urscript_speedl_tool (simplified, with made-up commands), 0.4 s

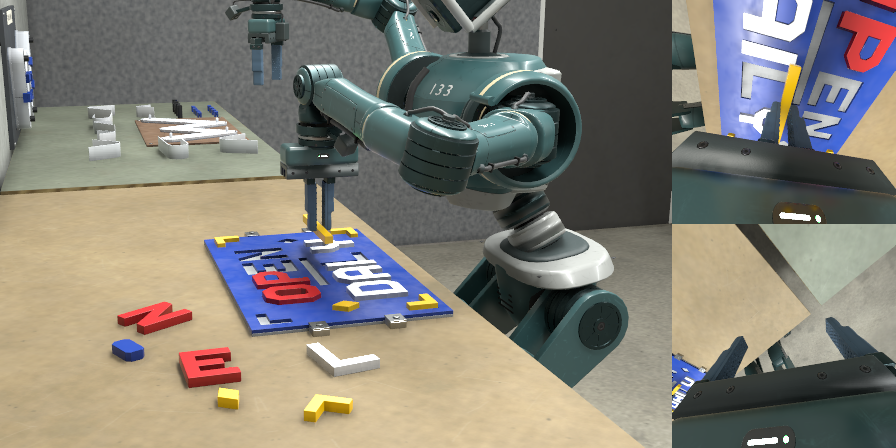R -146 192 2024, 0 100 0, 25 0 97, 110. L -27 354 1403, -1 100 0, -96 -1 -27, 12. Base. Camera 422, 0 25 97, 100 0 0

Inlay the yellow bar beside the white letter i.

right: speedl(in_tool([0.000, 0.000, 0.000, 0.00, 0.00, 0.00]), a=5)
right: rq_move(0)
left: speedl(in_tool([0.146, 0.050, 0.049, 0.00, 0.00, 0.00]), a=5)
left: rq_move(239)
set_base([0.000, 0.000, 0.000])
